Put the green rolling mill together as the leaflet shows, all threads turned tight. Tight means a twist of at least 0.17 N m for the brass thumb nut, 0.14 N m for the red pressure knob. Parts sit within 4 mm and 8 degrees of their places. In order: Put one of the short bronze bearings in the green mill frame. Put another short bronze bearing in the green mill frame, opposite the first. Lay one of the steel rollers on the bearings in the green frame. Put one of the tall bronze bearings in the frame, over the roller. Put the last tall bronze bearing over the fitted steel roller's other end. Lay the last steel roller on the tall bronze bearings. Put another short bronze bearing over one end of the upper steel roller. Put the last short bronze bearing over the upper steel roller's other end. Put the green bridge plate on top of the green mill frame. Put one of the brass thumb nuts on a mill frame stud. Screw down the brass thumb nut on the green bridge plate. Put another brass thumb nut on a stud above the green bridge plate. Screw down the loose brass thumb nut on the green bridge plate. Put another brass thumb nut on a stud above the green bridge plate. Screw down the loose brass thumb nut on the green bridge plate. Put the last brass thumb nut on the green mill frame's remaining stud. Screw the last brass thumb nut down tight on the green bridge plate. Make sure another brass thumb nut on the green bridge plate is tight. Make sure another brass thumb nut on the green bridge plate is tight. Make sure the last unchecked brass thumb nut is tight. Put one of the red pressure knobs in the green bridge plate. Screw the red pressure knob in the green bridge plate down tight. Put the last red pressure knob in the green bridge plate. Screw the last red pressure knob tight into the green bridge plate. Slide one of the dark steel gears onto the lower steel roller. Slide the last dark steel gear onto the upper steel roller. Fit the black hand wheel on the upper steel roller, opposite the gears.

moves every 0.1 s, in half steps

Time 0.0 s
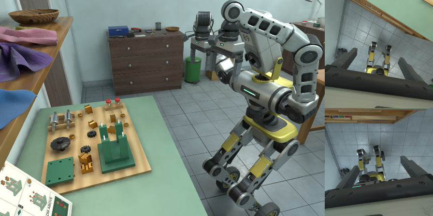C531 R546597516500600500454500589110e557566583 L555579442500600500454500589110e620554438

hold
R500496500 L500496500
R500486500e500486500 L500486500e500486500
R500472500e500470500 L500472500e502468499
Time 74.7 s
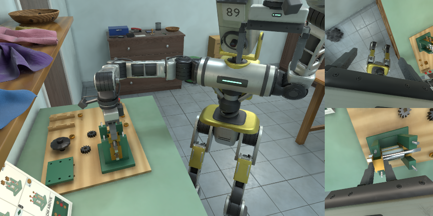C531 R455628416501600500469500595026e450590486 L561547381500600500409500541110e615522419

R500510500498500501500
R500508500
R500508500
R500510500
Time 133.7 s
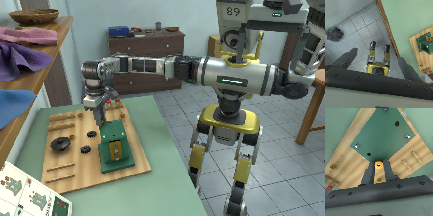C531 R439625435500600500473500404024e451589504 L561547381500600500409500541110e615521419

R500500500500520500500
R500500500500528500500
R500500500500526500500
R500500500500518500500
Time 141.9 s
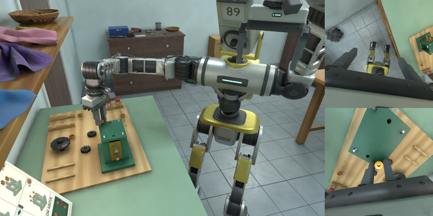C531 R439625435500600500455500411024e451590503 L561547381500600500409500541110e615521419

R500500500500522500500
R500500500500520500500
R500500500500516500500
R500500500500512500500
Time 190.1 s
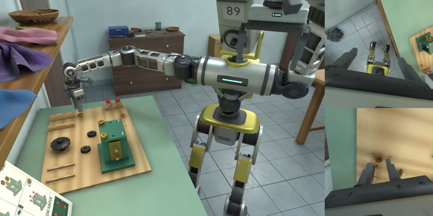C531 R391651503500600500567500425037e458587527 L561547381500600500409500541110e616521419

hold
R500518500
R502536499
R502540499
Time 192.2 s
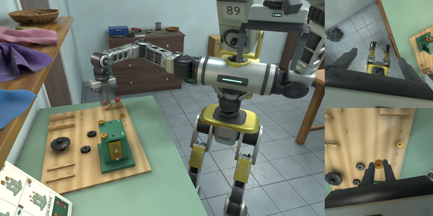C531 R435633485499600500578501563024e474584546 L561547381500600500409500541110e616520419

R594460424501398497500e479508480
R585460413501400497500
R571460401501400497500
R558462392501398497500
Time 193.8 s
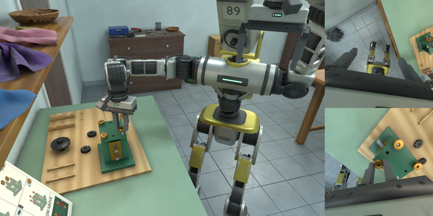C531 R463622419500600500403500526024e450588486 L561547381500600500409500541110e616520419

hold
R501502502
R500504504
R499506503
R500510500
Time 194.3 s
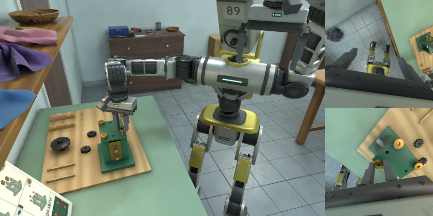C531 R463623419500600500403500526024e450588487 L561547381500600500409500541110e616520419

R500512500
R501510502
R500506500
hold
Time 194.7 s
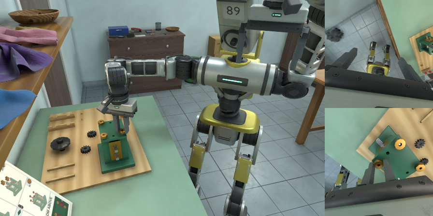C531 R463624419500600500403500526024e450589488 L561547381500600500409500541110e616520419

hold
R500500500500548500500
R502500499500598500500
R502500499500614500500
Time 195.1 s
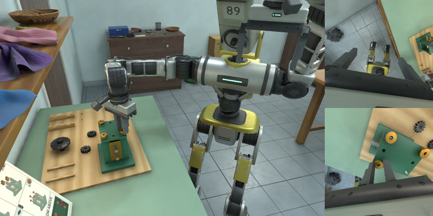C531 R463625419500600500426500567024e450589487 L561547381500600500409500541110e616520419

R501500497500616500500
R501500497500616500500
R501500497498616501500
R501500497498616501500
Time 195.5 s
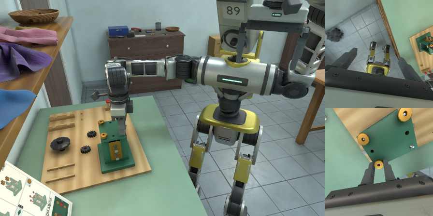C531 R463625419500600500506500600024e450589487 L561547381500600500409500541110e616520419

R501500497498616501500e498496501
R501500497498616501500
R499500498498616501500
R499500498498616501500
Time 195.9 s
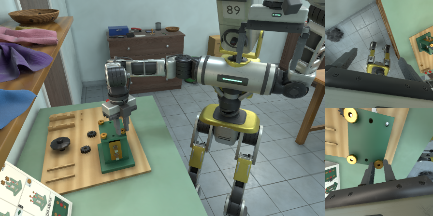C531 R463625419500600500581500559024e450589487 L561547381500600500409500541110e616520420

R499500498498616501500e499494503 Le500502500
R499500498498616501500
R499500498498616501500
R499500498498616501500
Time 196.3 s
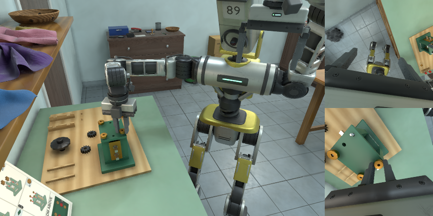C531 R463625419500600500597500474024e450588487 L561547381500600500409500541110e616520419

R499500498500616500500
R497500499500616500500
R497500499500616500500e501494502
R497500499501616502500
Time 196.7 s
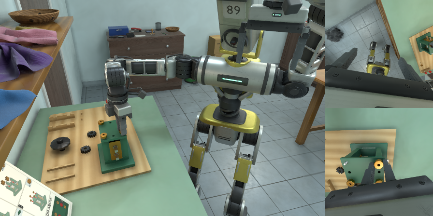C531 R462625419501600500541500409024e450588488 L561547381500600500409500541110e616520419

R500500500499616503500
R500500500499618503500
R500500500500616500500
R500500500499616498500
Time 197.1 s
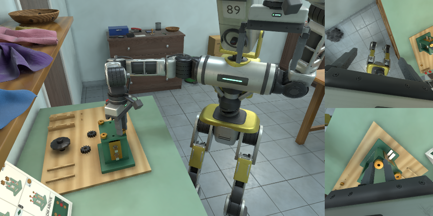C531 R462625419500600500455500411024e450588488 L561547381500600500409500541110e616519419

R500500500500608500500
R500500500500568500500e499492503 Le500502500
hold
hold
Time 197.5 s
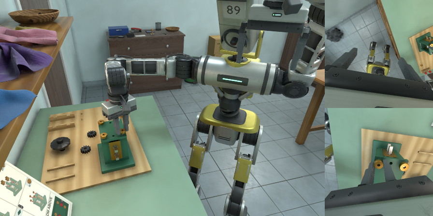C531 R462625419500600500423500437024e450587488 L561547381500600500409500541110e616520419

hold
R500500500500500500510
R500500500500500500508
hold
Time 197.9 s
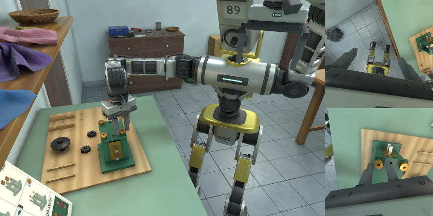C531 R462625419500600500423500437032e450587488 L561547381500600500409500541110e616520419

hold
R500500500500474500500
R501500497500428500500
R501500497500396500500
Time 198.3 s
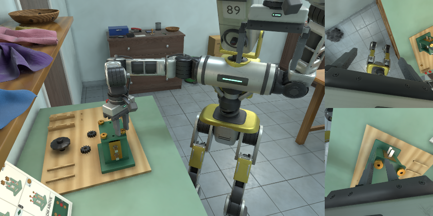C531 R463625419500600500450500413032e450588488 L561547381500600500409500541110e616520419

R502500499500388500500
R500500500500386500500
R500500500500386500500
R500500500500386500500
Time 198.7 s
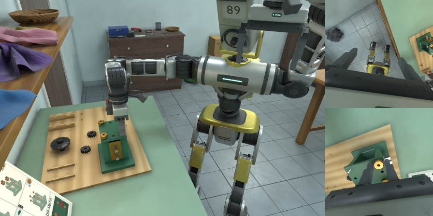C531 R463625419500600500524500403032e450588487 L561547381500600500409500541110e616520419

R500500500500386500500
R500500500500386500500e500496500 Le500502500
R500500500500386500500
R500500500500388500500
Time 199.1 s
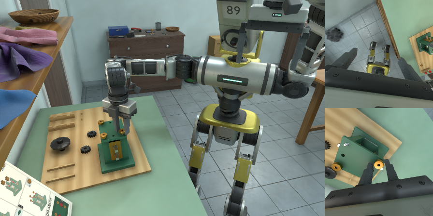C531 R463625419500600500594500466032e450588487 L561547381500600500409500541110e616520419

R500500500500388500500
R500500500500386500500
R500500500500386500500
R500500500500386500500
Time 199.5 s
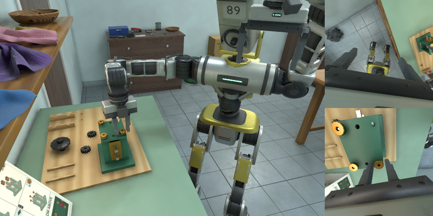C531 R463625419500600500592500540032e450589487 L561547381500600500409500541110e616520419

R500500500500386500500e498496501
R500500500500386500500
R500500500500386500500
R500500500500386500500
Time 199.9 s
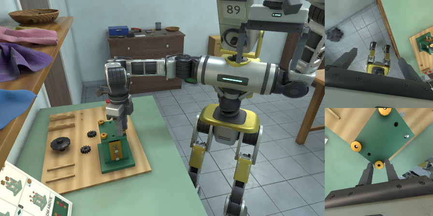C531 R463625419500600500517500599032e450589487 L561547381500600500409500541110e616519419

R500500500500386500500
R500500500500386500500
R500500500501386502500
R500500500501388502500e499496498
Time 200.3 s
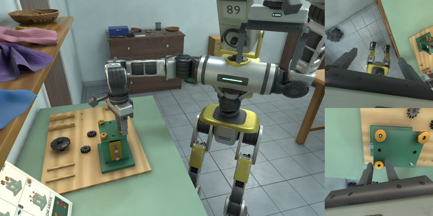C531 R463625419500600500435500576032e450590487 L561547381500600500409500541110e616519419

R500500500502388499500
R498500501502412499468
R500500500500458500500
hold
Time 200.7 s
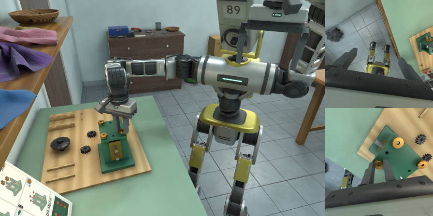C531 R463625419500600500406500535024e450589487 L561547381500600500409500541110e616520419

R500500500
R500500500500526500500
R500500500500574500500
R500500500500606500500
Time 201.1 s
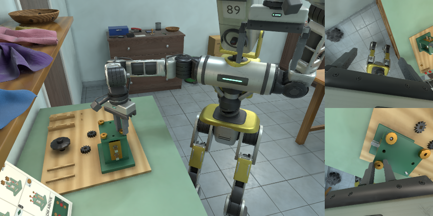C531 R463625419500600500426500567024e450589487 L561547381500600500409500541110e616520419

R500500500500614500500e498496501
R500500500500616500500
R500500500500616500500
R500500500500616500500
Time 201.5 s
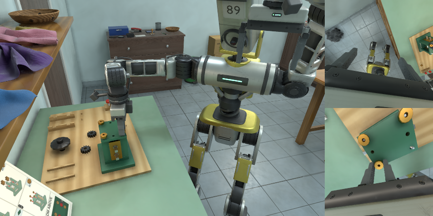C531 R463625419500600500494500600024e450589487 L561547381500600500409500541110e616520419

R502500499500616500500
R502500499500616500500e500494500 Le500502500
R501500497500616500500
R501500497500616500500
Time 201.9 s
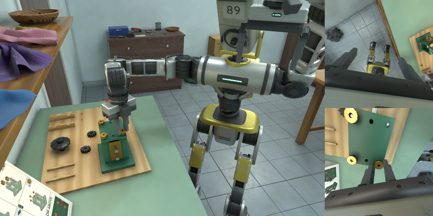C531 R463625419500600500581500559024e450589487 L561547381500600500409500541110e616520419

R499500498500616500500
R499500498498616501500
R499500498498618501500
R499500498500618500500e500494500 Le500502500
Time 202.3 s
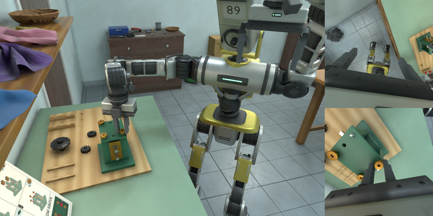C531 R463625419500600500599500485024e450589488 L561547381500600500409500541110e616520419

R499500498500616500500
R499500498501616502500
R499500498501616502500
R499500498498616501500
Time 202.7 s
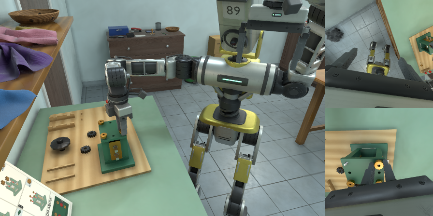C531 R463625419500600500541500409024e450588487 L561547381500600500409500541110e616520419

R499500498498616501500
R499500498500616500500e502496499
R499500498500616500500
R499500498500616500500
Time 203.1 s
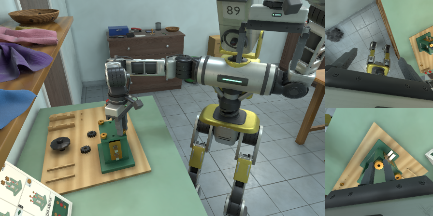C531 R463625419500600500455500411024e450588488 L561547381500600500409500541110e616520419

R499500498500616500500
R499500498500590500500
R499500498500544500500
hold
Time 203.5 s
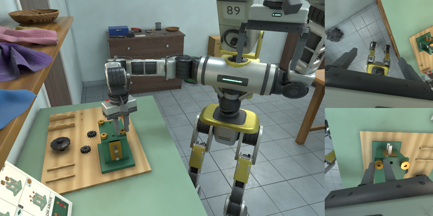C531 R463625419500600500416500446024e450588488 L561547381500600500409500541110e616520419

hold
R500500500500498500510
R500500500500498500508
hold
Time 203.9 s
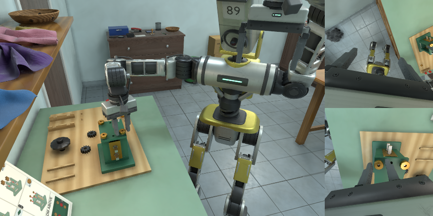C531 R463625419500600500416500445032e450588488 L561547381500600500409500541110e616520419

R500500500
R500500500500492500500
R500500500500452500500e501494502
R500500500500408500500
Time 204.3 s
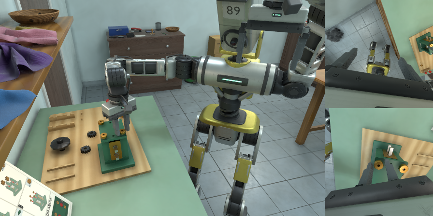C531 R463625419500600500433500426032e450588488 L561547381500600500409500541110e616520419

R500500500500390500500
R500500500500386500500
R500500500500386500500
R500500500500386500500
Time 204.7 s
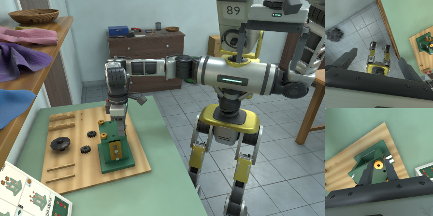C531 R463625419500600500503500400032e450588487 L561547381500600500409500541110e616520419

R500500500500386500500
R500500500500388500500e503496501
R500500500500388500500
R500500500500386500500
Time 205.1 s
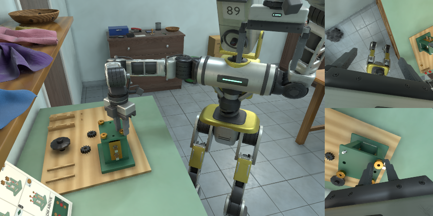C531 R463625419500600500584500446032e450588487 L561547381500600500409500541110e616520419

R500500500500386500500
R500500500500386500500
R500500500500386500500
R500500500500386500500e502496503
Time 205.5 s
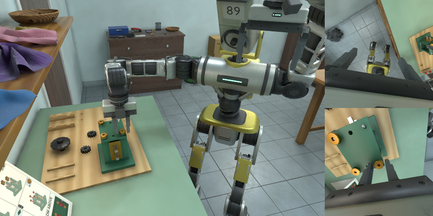C531 R463625419500600500595500531032e450589487 L561547381500600500409500541110e616520419

R500500500500386500500
R500500500500386500500
R500500500500386500500
R500500500500386500500
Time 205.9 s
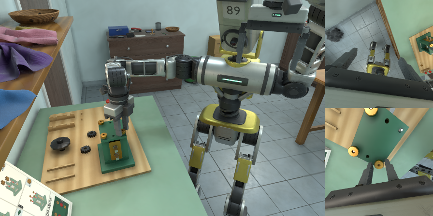C531 R463625419500600500538501593032e450589487 L561547381500600500409500541110e616520419

R500500500502386499500
R500500500502388499500
R500500500500388500500e498496501
R498500501500386500500
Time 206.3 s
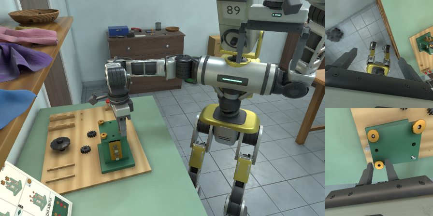C531 R463625419500600500454500589032e450589487 L561547381500600500409500541110e616520419

R500500500500386500500
R500500500500394500468
R500500500500434500500
R500500500500478500500
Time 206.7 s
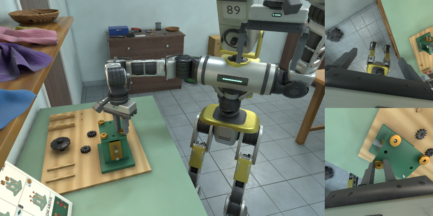C531 R463625419500600500411500545024e450589487 L561547381500600500409500541110e616520419

hold
R500500500500508500500
R500500500500548500500
R500500500500592500500
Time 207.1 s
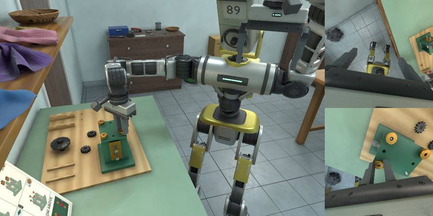C531 R463625419500600500425500566024e450589487 L561547381500600500409500541110e616520419

R500500500500610500500
R500500500500614500500e498494501
R500500500500614500500
R500500500500614500500
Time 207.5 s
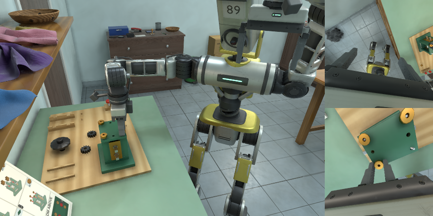C531 R463625419500600500502500600024e450589487 L561547381500600500409500541110e616520419

R500500500500614500500
R500500500500614500500
R499500498500614500500
R501500497500614500500e500494500 Le500502500
